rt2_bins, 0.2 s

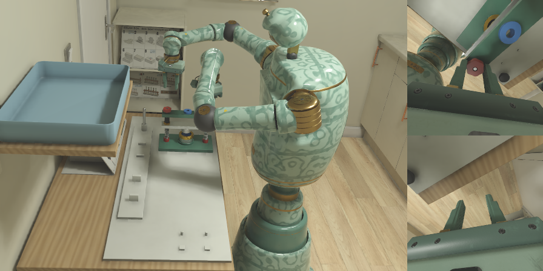R 480 -407 141, -1 -1 -100, 97 -26 0, 42. L 330 -111 176, 0 0 -100, 50 -87 0, 32. Base. Camera 474 1469 964, -7 -86 -50, -100 5 7

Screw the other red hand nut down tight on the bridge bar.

0 128 128 128 128 128 128 158 128 128 128 130 129 170 148 128 128 128
